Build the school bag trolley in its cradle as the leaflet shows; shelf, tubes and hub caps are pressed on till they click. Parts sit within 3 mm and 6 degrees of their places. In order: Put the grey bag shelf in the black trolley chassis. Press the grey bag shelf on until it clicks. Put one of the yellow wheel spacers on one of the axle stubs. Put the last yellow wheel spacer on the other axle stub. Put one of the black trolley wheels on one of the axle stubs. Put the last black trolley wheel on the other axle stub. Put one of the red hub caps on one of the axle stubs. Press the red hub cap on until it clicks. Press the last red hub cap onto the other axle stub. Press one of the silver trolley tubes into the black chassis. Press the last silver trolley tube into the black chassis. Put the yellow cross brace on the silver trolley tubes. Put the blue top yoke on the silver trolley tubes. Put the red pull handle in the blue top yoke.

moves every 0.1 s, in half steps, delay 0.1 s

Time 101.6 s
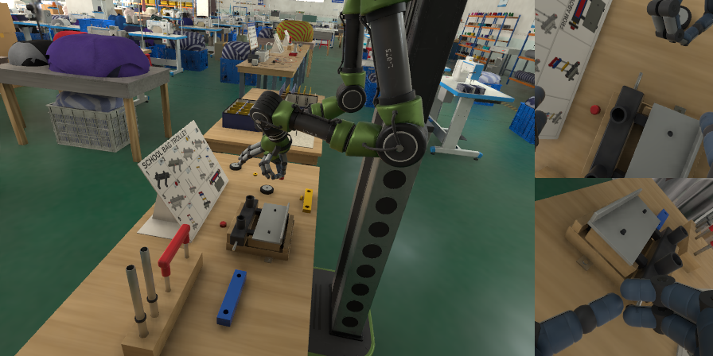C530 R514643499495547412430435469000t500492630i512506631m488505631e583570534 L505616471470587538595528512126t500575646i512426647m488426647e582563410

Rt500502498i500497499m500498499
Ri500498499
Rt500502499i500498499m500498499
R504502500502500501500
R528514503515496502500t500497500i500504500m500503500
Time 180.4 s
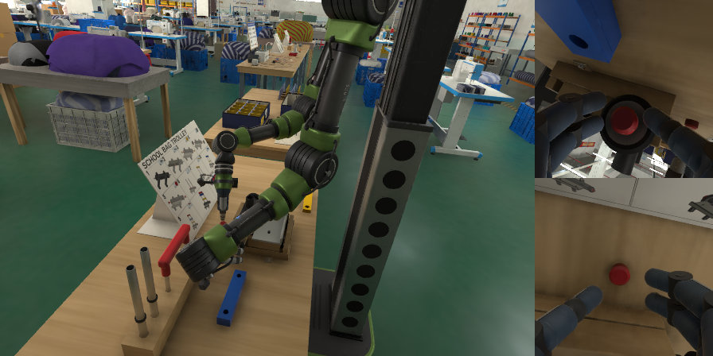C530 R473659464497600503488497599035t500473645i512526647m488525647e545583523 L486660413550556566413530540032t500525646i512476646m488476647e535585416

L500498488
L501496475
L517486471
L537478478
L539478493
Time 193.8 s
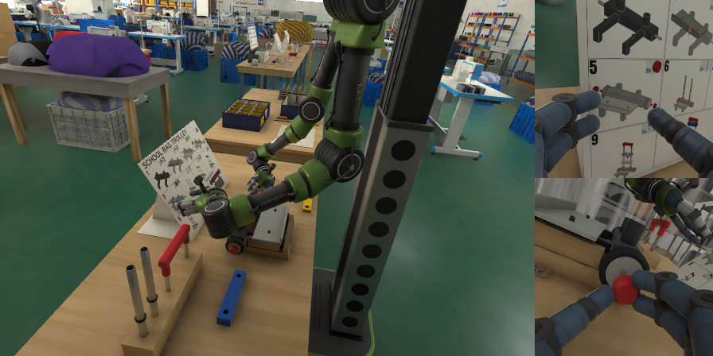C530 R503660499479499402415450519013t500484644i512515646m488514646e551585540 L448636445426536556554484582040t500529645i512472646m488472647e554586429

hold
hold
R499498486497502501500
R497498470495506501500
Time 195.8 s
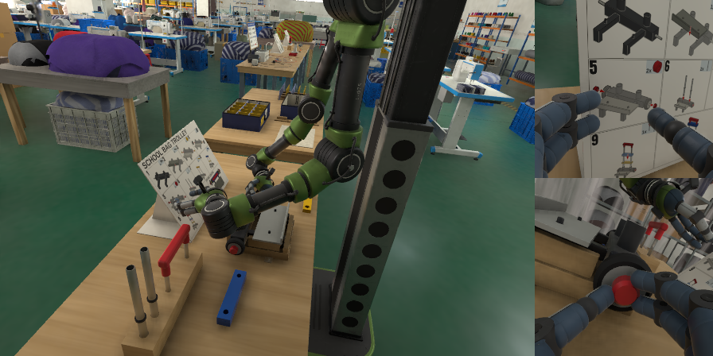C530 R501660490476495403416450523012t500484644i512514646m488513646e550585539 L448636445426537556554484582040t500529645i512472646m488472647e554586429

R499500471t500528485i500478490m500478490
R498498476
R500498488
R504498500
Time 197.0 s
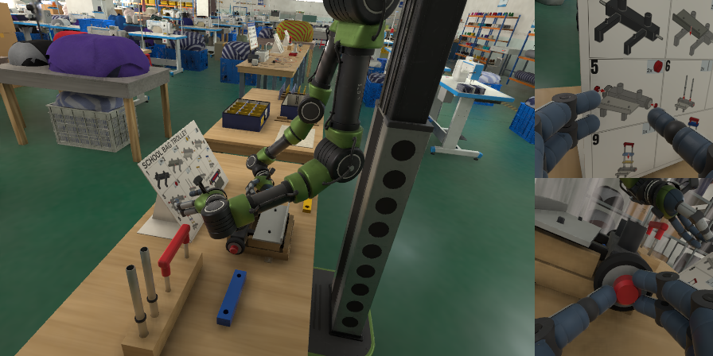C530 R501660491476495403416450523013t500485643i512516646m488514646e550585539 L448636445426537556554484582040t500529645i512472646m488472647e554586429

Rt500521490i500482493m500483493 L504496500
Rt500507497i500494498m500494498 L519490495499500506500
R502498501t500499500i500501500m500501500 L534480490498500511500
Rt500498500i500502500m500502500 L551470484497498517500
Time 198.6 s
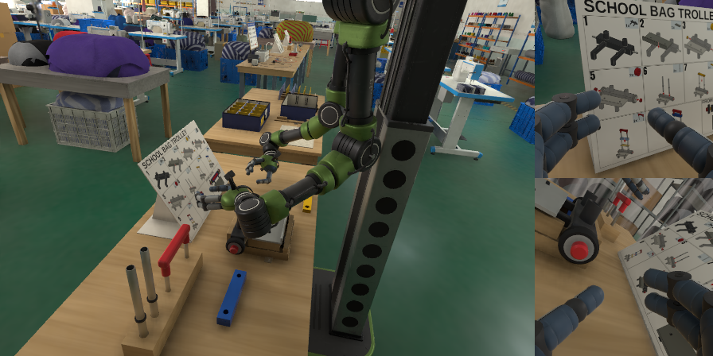C530 R498651519450508414433434532034t500474645i512525647m488525647e571586533 L465626439419525553554498584040t500529645i512472646m488472647e568583440

R471422599529540522500
R469422603529540522500
R469424603529540522500
R473432596526536518500
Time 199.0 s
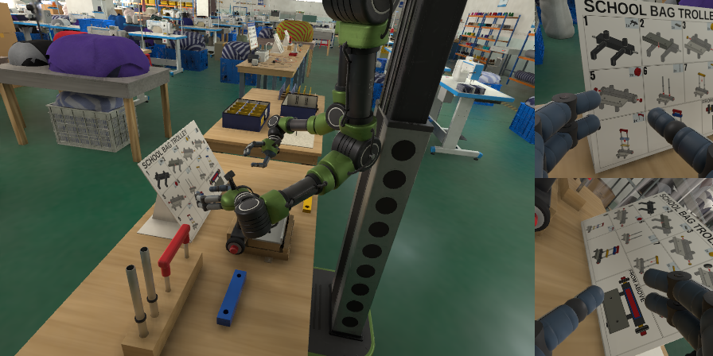C530 R493639535432514428448422534034t500474645i512525647m488525647e577585525 L465626439419525553554498584040t500529645i512472646m488472647e568583440

R476444583523530516500
R485462556514520511500
hold
hold
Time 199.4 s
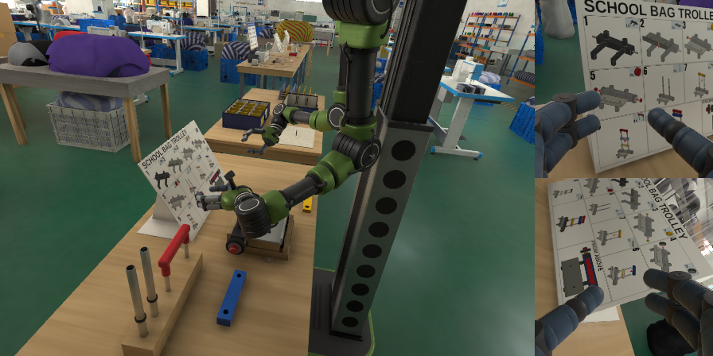C530 R489631547421516441459414531034t500474645i512525647m488525647e578585521 L465626439419525553554498584040t500529645i512472646m488472647e568583440

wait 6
L501500498
hold
hold
B499502500
B497508500
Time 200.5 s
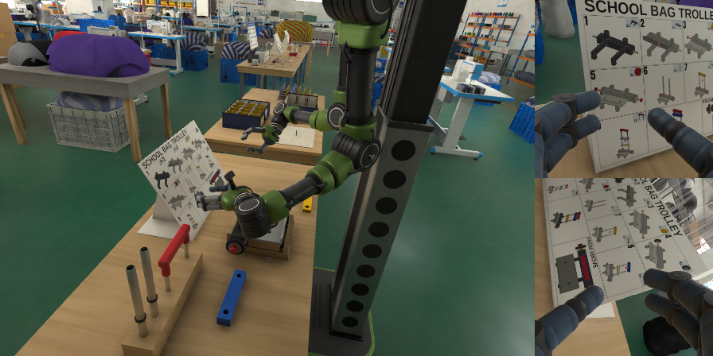C530 R488630548420516442460414531034t500474645i512525647m488525647e578585521 L465626439419525553554498584040t500529645i512472646m488472647e568583440

B493518500
B490528500
B486536500
R502496492 B483544500
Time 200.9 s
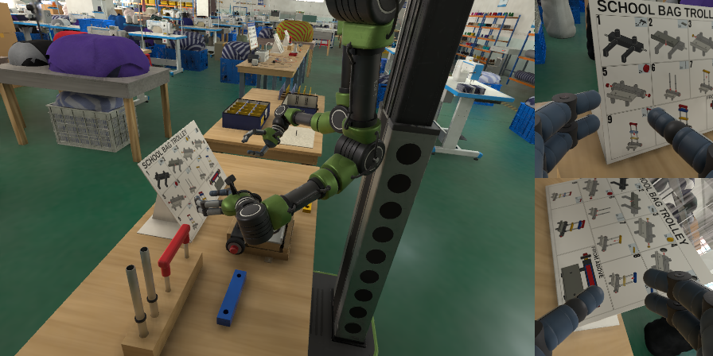C530 R490630540420515442460414532034t500474645i512525647m488525647e580585514 L467626430419525552554498584040t500529645i512472646m488472647e569583433

B480551500
B478557500
B477561500
B476564500
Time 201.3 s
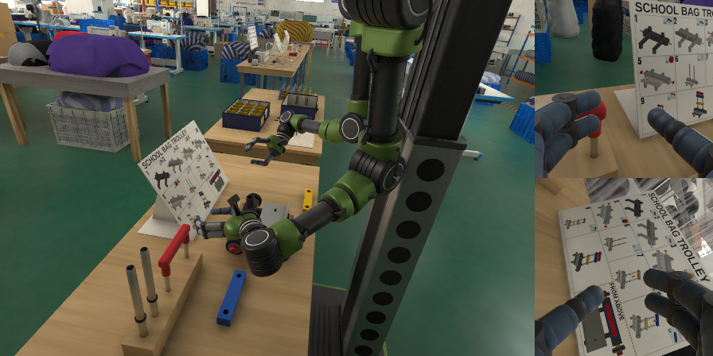C530 R495630516420515442460414532034t500474645i512525647m488525647e584585492 L471626407419525553554498584040t500529645i512472646m488472647e573583412

B475566500
B474566500
B475565500
L503498499 B476562500
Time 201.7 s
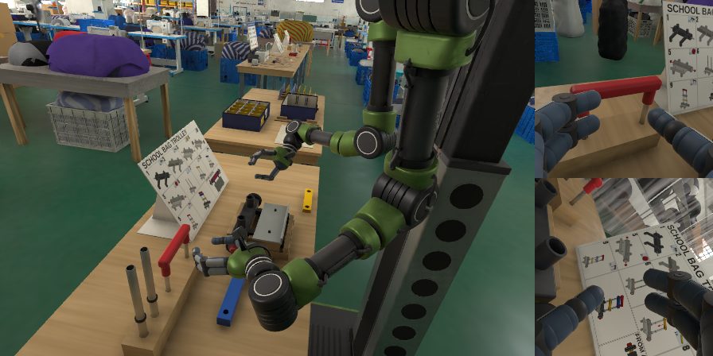C530 R500630487420516442460414531034t500474645i512525647m488525647e590585464 L477626377419525553554498584040t500529645i512472646m488472647e579583383

B478558500
B480552500
B483546500
B485538500
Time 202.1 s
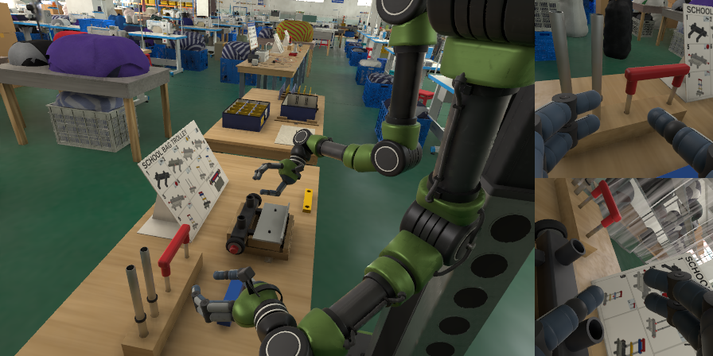C530 R505630462420516442460414531034t500474645i512525647m488525647e595585438 L482626352419524553554498584040t500529645i512472646m488472647e584583357

B488530500
B492521500
B496511500
hold
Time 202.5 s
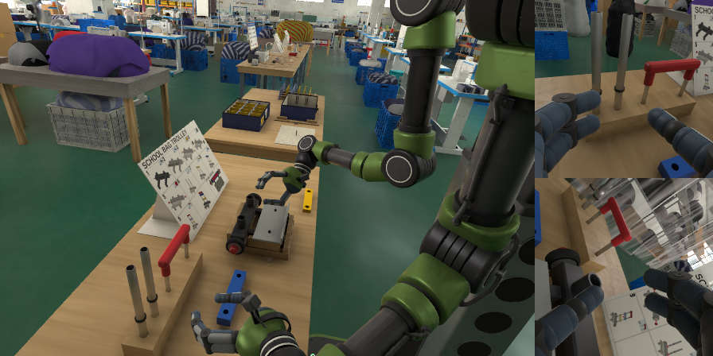C530 R508630449420516442461414531034t500474645i512525647m488525647e597585424 L485626340419524553554498584040t500529645i512472646m488472647e587583343

hold
hold
hold
hold
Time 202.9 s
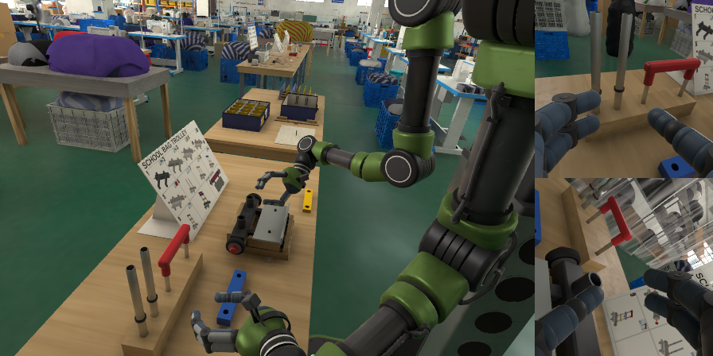C530 R508630451420515442460414532034t500474645i512525647m488525647e598585423 L485626341419525553554498584040t500529645i512472646m488472647e587583342

hold
L477516496502504504500
L449532495505506508500
L422550493507510511500
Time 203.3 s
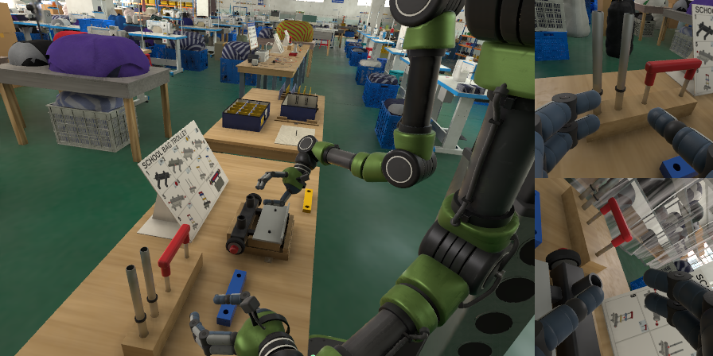C530 R508630450420516442460414531034t500474645i512525647m488525647e598585423 L483627340419524553555498584040t500529645i512472646m488472647e587584341

L405558492508514514500
L399558493508514514500
L398552500508514514500
L410538507506512513500
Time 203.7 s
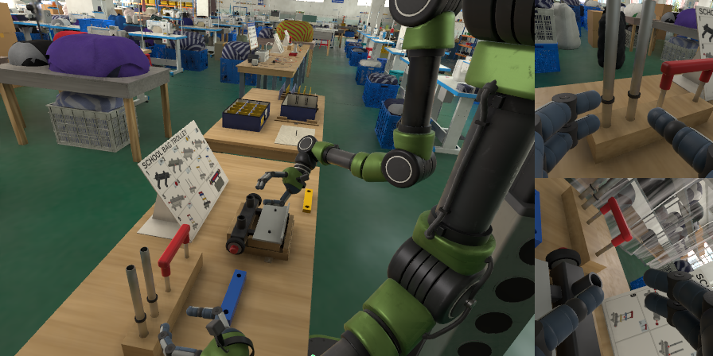C530 R508630450420516442460414531034t500474645i512525647m488525647e598585423 L469636339421515560560499580040t500529645i512472646m488472647e571586330

L425528513506510510500
L451516513
L474508508501504503500
hold
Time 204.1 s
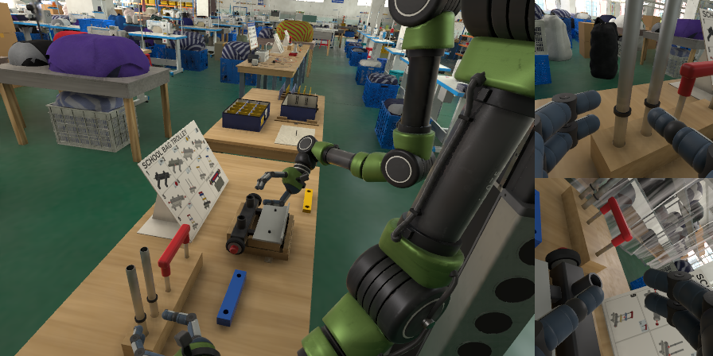C530 R508630450420516442460414531034t500474645i512525647m488525647e598585423 L457640341424508564564500576040t500529645i512472646m488472647e553585321

hold
hold
hold
L488498516
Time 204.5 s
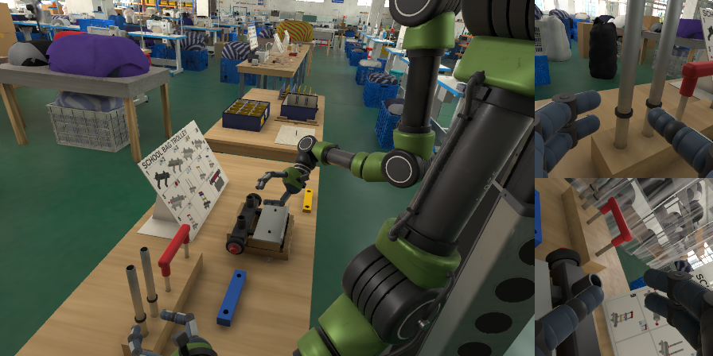C530 R508630450420516442460414531034t500474645i512525647m488525647e598585423 L457640341424508565565500576040t500529645i512472646m488472647e551585320

L475500530
L464502541
L459502541
L462502536
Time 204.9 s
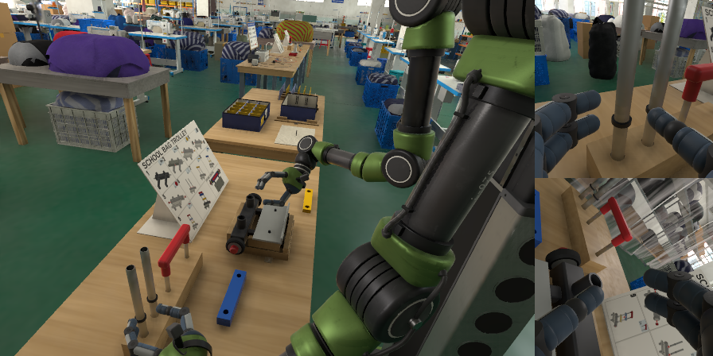C530 R508630450420516442460414531034t500474645i512525647m488525647e598585423 L452641345424509565565500576040t500529645i512472646m488472647e548584320

L471502529
L480500518
hold
hold
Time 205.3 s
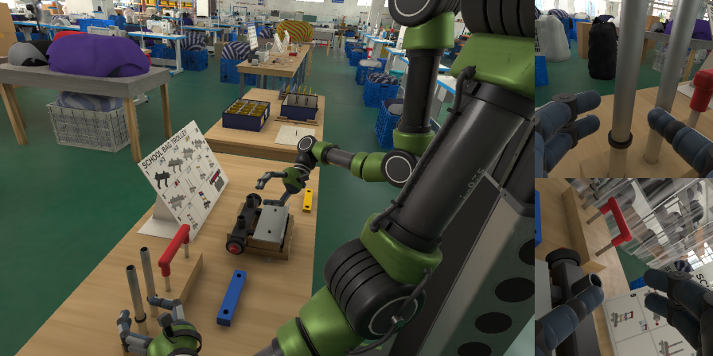C530 R508630450420516442460414531034t500474645i512525647m488525647e598585423 L448641349424509565565500576040t500529645i512472646m488472647e543583320

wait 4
Lt500495500i500505500m500505500
hold
Lt500495500m500505500
Lt500495500i500505500m500505500
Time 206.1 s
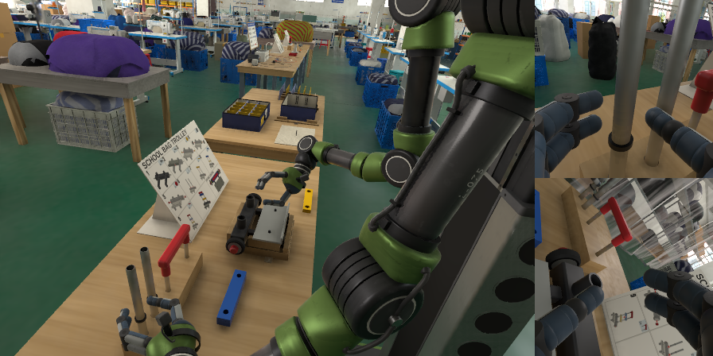C530 R508630450420516442460414531034t500474645i512525647m488525647e598585423 L447641350424509565565500576033t500526645i512475646m488475647e543583320

Lt500495500i500504500m500505500
Lt500495500i500504500m500505500
Lt500495500i500505500m500505500
Lt500495500m500505500
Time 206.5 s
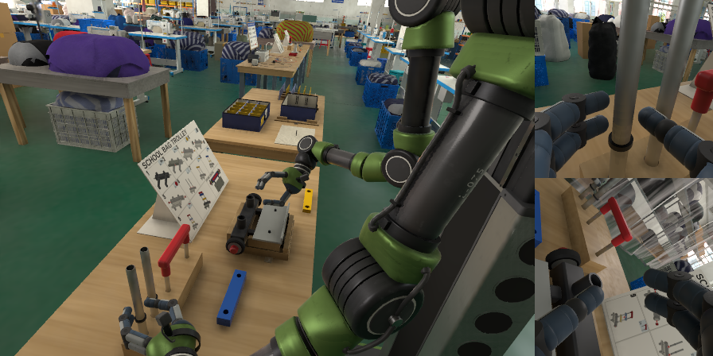C530 R508630450420516442460414531034t500474645i512525647m488525647e598585423 L447641350424509565565500576023t500520645i512480646m488481647e543583320

Lt500495500i500504500m500505500
Lt500495500i500505500m500505500
Lt500501500m500500499
Lt500499500i500501500m500501500
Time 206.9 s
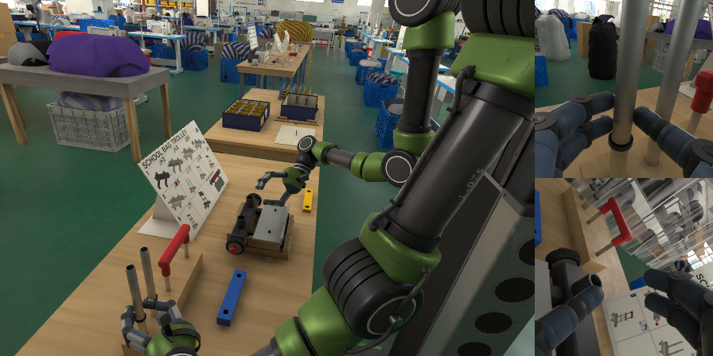C530 R508630450420516442460414531034t500474645i512525647m488525647e598585423 L447641350424509565565500576014t500516646i512485647m488485647e543583320

Lt500495498i500502499m500504499
Lt500489496i500504498m500508498
Lt500487495i500507497m500510497
Lt500489495i500508497
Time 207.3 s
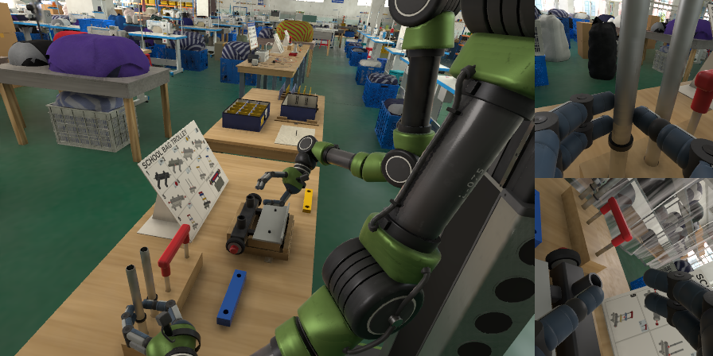C530 R508630450420516442460414531034t500474645i512525647m488525647e598585423 L447641350424509565565500576013t500515645i512485647m488485647e543583320

L502492501t500490496m500510496
L502482501
L503464499
L503446499501500503500
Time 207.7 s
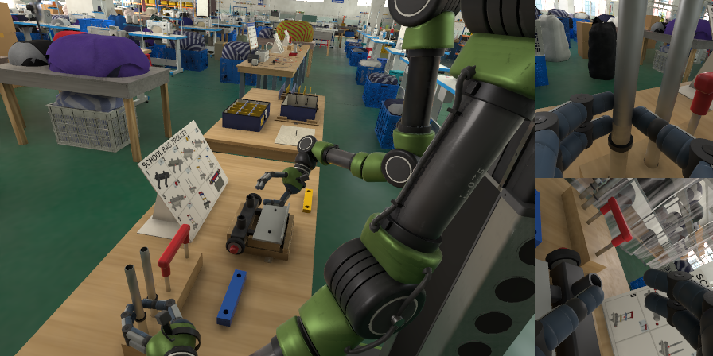C530 R508630450420516442460414531034t500474645i512525647m488525647e598585423 L447640350424509565565500576012t500514645i512485646m488485647e544583321

L503424499
L502398501
L518386509499500502500
L549388522496500502500
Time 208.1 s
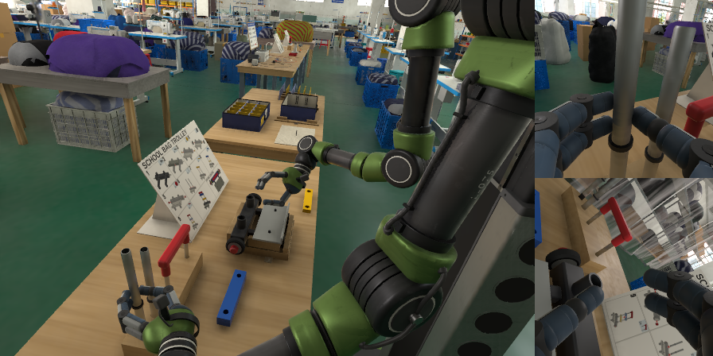C530 R508630450420516442460414531034t500474645i512525647m488525647e598585423 L447628350424508564565500576012t500514645i512485646m488485647e551585323

L580400541493500503500
L599410557491500504500
L602420570491500504500
L600430583490500506500
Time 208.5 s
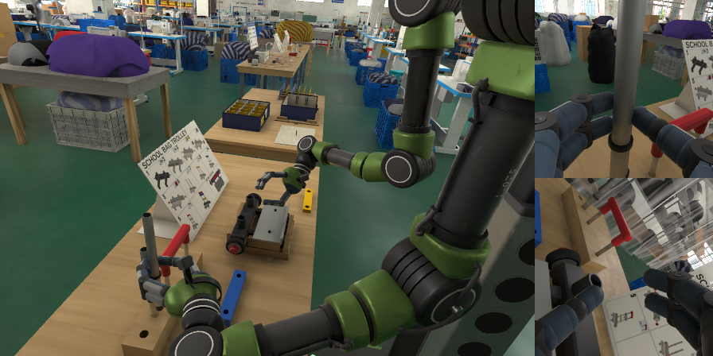C530 R508630450420516442460414531034t500474645i512525647m488525647e598585423 L458613356424511564565504576012t500514645i512485646m488485647e568586328

L594440596491502507500
L588450606492502505500
L581460614492502505500
L574470621
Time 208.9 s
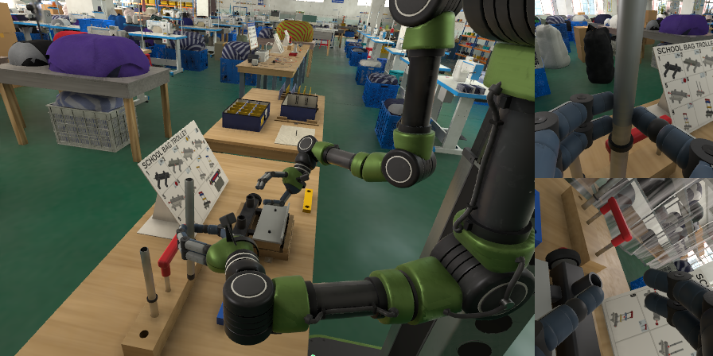C530 R508630450420516442460414531034t500474645i512525647m488525647e598585423 L472604371424512563565510576012t500514645i512485646m488485647e587584331

L568480629495500504500
L560490634
L554500637
L546506637
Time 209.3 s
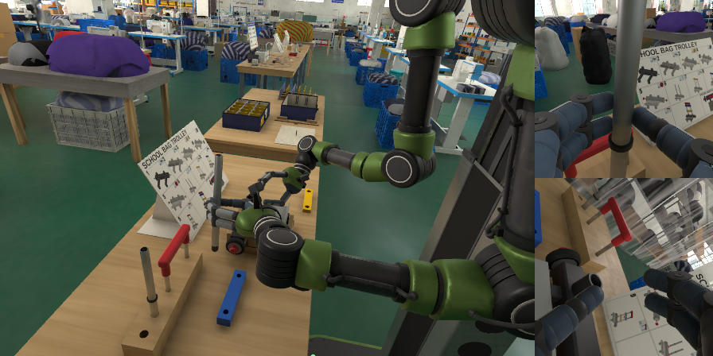C530 R508630450420516442460414531034t500474645i512525647m488525647e598585423 L482600391423513563564513576012t500514645i512485646m488485647e597582322

L543514639502502501500
L537520641504502500500
L534526642507500500500
L530530641509500496500
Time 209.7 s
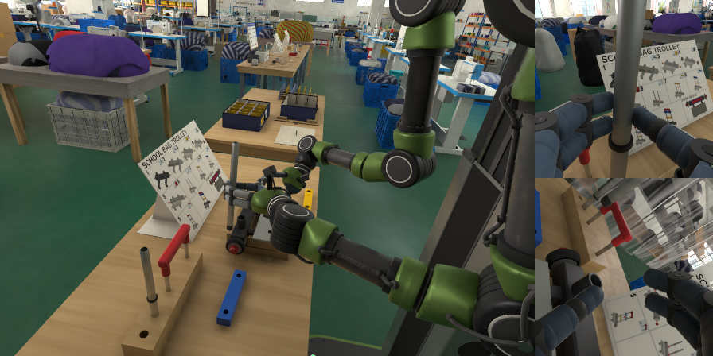C530 R508630450420516442460414531034t500474645i512525647m488525647e598585423 L489602413423512563564512576012t500514645i512485646m488485647e590582313

L527532630513500494500
L523532614517500491500
L518530583517500491500
L511520548511500493500
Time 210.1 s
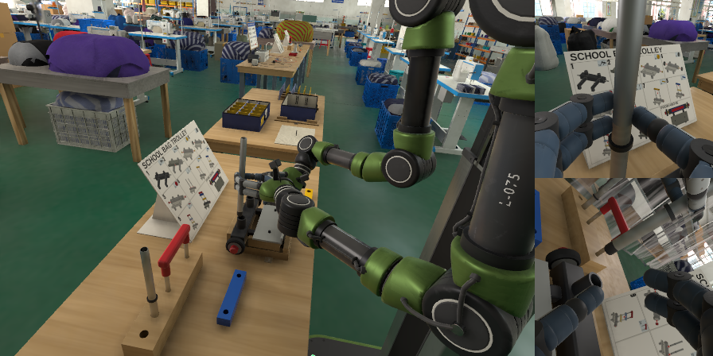C530 R508630450420516442460414531034t500474645i512525647m488525647e598585423 L492607433423509563564504577012t500514645i512485646m488485647e578585316

hold
L503502507
hold
hold
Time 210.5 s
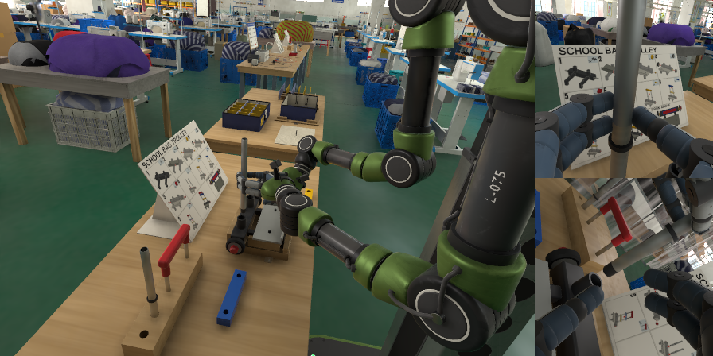C530 R508630450420516442460414531034t500474645i512525647m488525647e598585423 L493609437423509563564500577012t500514645i512485646m488485647e574586319

hold
L499514502497500501500
L495526504496500502500
L495530504t500491497i500509497m500511496
L498524503
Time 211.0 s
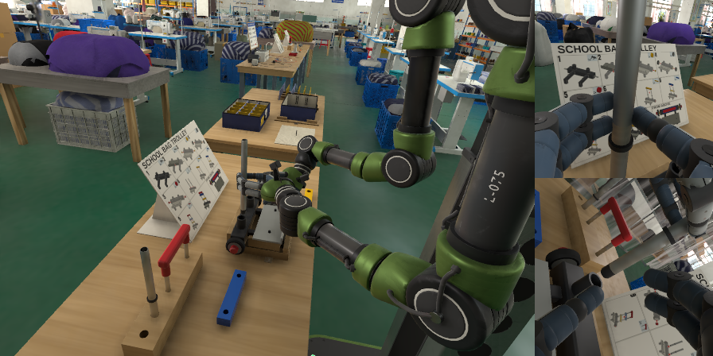C530 R508630450420516442460414532034t500474645i512525647m488525647e598585423 L493610437423510563564501577012t500514645i512485646m488485647e574586320

L500518500
L502514501
L503514499
L503512499
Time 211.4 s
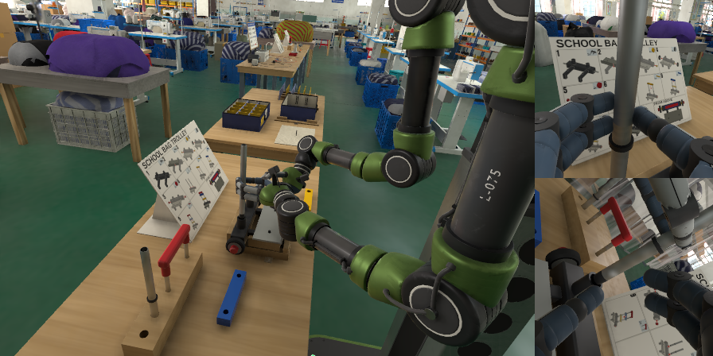C530 R508630450420516442460414531034t500474645i512525647m488525647e598585423 L492614438423509563564502577012t500515645i512486646m488486647e573586321

L501512498
L501512498
hold
hold
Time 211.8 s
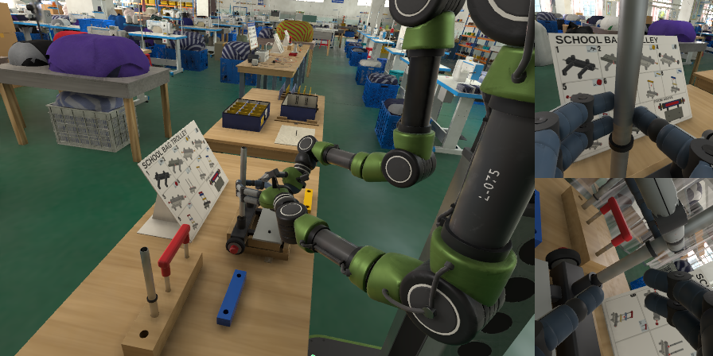C530 R508630450420516442460414531034t500474645i512525647m488525647e598585423 L492616438423509563564502577012t500515645i512486646m488486647e572586322

hold
hold
L502510497t500488495i500510496m500512495
L502520497502500501500t500479490i500517493m500519491
L502526497t500473485i500522489m500524488
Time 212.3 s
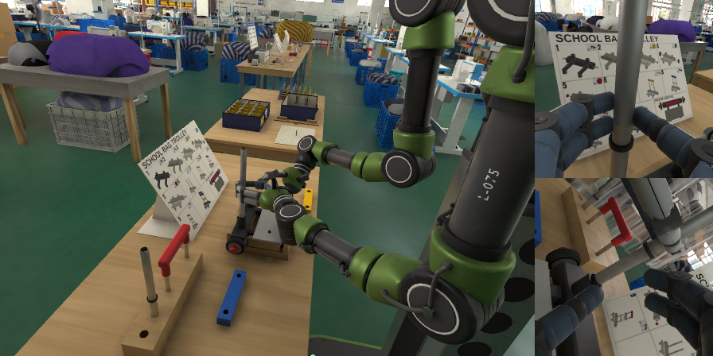C530 R508630450420516442460414531034t500474645i512525647m488525647e598585423 L492617438423509563564502577012t500515645i512486646m488486647e572586322

L502528497t500473485m500524488
L501524498
L501522498m500524488
L501520498t500474486
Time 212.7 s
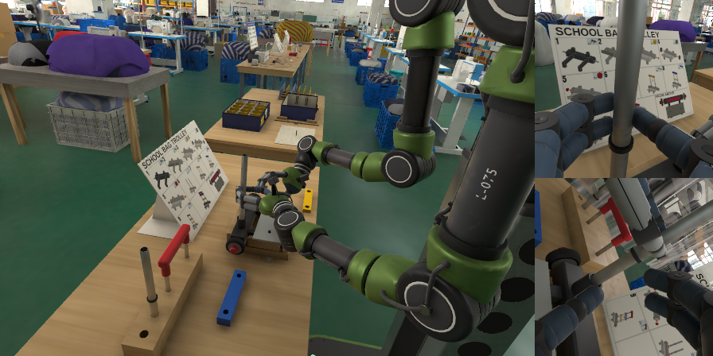C530 R508630450420516442460414531034t500474645i512525647m488525647e598585423 L493621437423509563564502577010t500513644i512487646m488486646e571586323

L501518498
L501520498
L502524497501500498500
hold
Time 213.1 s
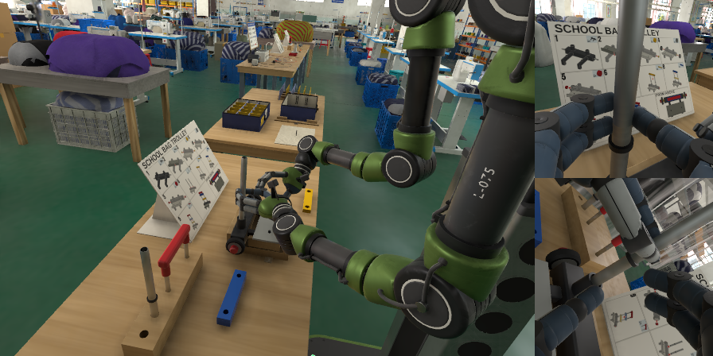C530 R508630450420516442460414531034t500474645i512525647m488525647e598585423 L492623438423508563564502577010t500513644i512487646m488486646e571586324

hold
L503512495t500473484i500521490m500523489
L503502495
L503496495
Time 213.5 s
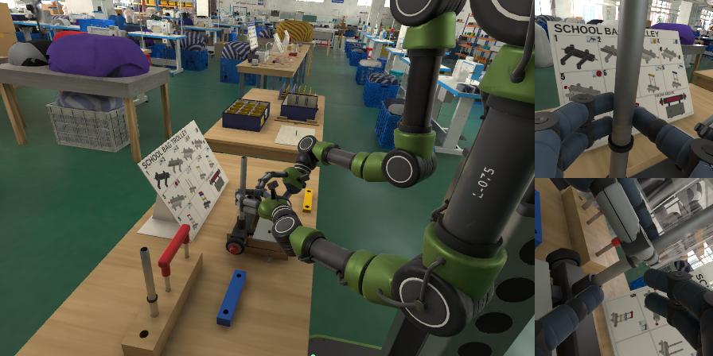C530 R508630450420516442461414531034t500474645i512525647m488525647e598585423 L492624438423507564564501577009t500513644i512487646m488486646e570586325

L503492495
L503492495
L505492496
hold
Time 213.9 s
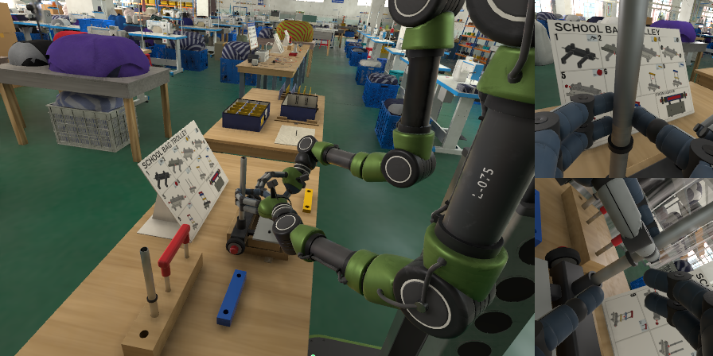C530 R508630450420516442460414532034t500474645i512525647m488525647e598585423 L492623438423509563564501577009t500513644i512487646m488486646e571586324

hold
hold
hold
R492462505498504499500t500497500i500503500m500503500 L504500498t500479489i500516493m500518492
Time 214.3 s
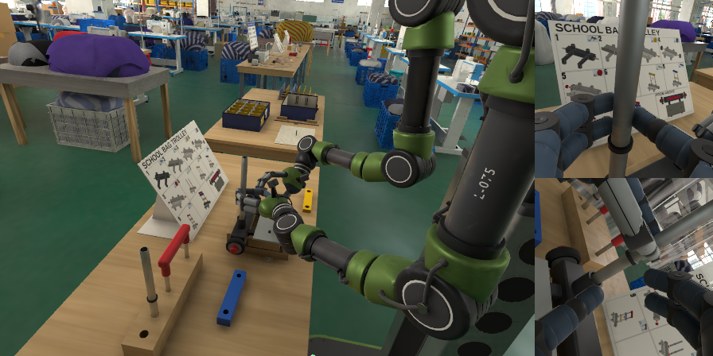C530 R508630450420516442460414532034t500474645i512525647m488525647e598585423 L493623438423509563564501577009t500513644i512487646m488486646e571586323

R484424511497510501500 L504502498t500493497i500506498m500506498
R476384513496514500500 L505502496t500501500i500499500m500499500
R473366510494516499500 L508502495t500502500i500498500m500498500
R471356501491516499500 L513500489t500503500i500497500m500498500
